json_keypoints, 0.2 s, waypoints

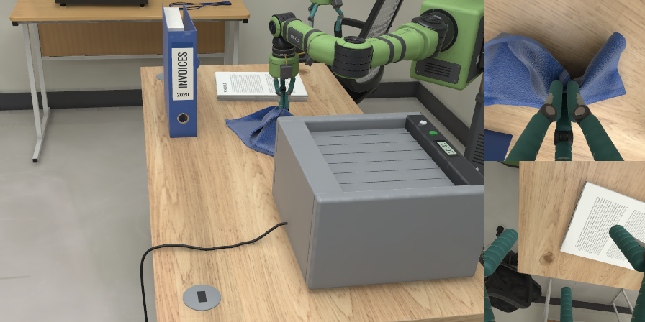R 474 54 225, 0 0 -100, 0 100 0, 102. L 381 401 106, -7 -1 -100, -98 -18 7, 7. Camera -484 1851 839, 50 -72 -48, -81 -58 4
{"right": {"points": [473.6, 54.0, 345.1, 473.7, -7.1, 225.2, 473.6, 114.9, 225.1]}, "left": {"points": [389.6, 402.8, 225.6, 368.1, 398.7, 106.9, 394.4, 403.4, 105.0]}}

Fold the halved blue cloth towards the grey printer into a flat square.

{"right": {"points": [473.9, 53.6, 345.3, 474.0, -7.4, 225.3, 473.9, 114.6, 225.3]}, "left": {"points": [453.4, 407.2, 243.7, 424.4, 401.7, 126.7, 448.0, 406.8, 123.2]}}
